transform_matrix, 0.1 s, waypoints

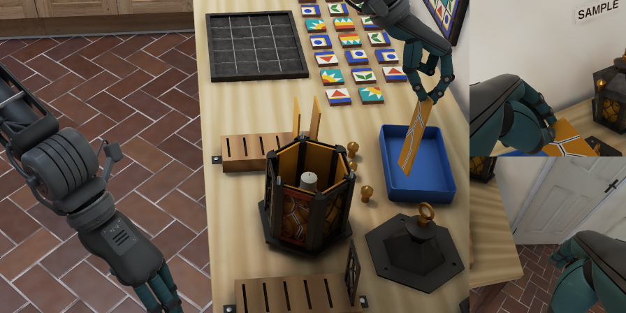R 265 -260 1005, 1 0 -100, 98 17 1, 96, tips 15 -12 123, 21 106 124, 4 106 125, -13 107 122. L 310 281 1104, 28 -23 -93, -63 -78 0, 0, tips 16 -49 121, 24 -63 125, 6 -63 125, -10 -43 56. Base. Camera 733 -499 1752, -55 47 -69, 65 76 0
right matrix: -0.173 0.985 0.009 0.265 0.985 0.173 0.004 -0.260 0.003 0.009 -1.000 1.005; gripper: 0.096; thumb: 0.015 -0.012 0.123; index: 0.021 0.106 0.124; middle: 0.004 0.106 0.125; ring: -0.013 0.107 0.122
left matrix: 0.725 -0.629 0.280 0.310 -0.587 -0.777 -0.225 0.281 0.359 -0.001 -0.933 1.104; gripper: 0.000; thumb: 0.016 -0.049 0.121; index: 0.024 -0.063 0.125; middle: 0.006 -0.063 0.125; ring: -0.010 -0.043 0.056
base: 0.000 0.000 0.000

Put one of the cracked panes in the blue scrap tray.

right matrix: -0.172 0.985 0.009 0.265 0.985 0.172 0.003 -0.260 0.002 0.009 -1.000 1.005
left matrix: 0.675 -0.650 0.349 0.288 -0.579 -0.760 -0.296 0.354 0.458 -0.002 -0.889 1.086; thumb: 0.017 -0.058 0.116; index: 0.023 -0.057 0.123; middle: 0.006 -0.058 0.123
base: 0.000 0.000 -0.001
